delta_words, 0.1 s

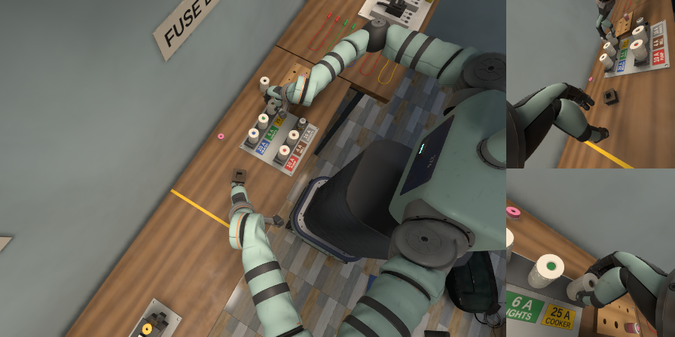R 85 781 487, -1 100 -1, -65 0 76, 28, tips 13 19 104, 18 59 105, 2 60 105. L -20 709 123, 0 100 0, 33 0 -95, 46, tips 13 -10 104, 18 -69 105, 4 -69 105. Base. Camera 860, 2 95 30, 100 -2 0

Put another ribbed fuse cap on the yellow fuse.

R left 1 down 1 away 1 cw 14 close 15t501506499i500496499m500498499 L right 0t500500500i500500500m500499500 B500500500
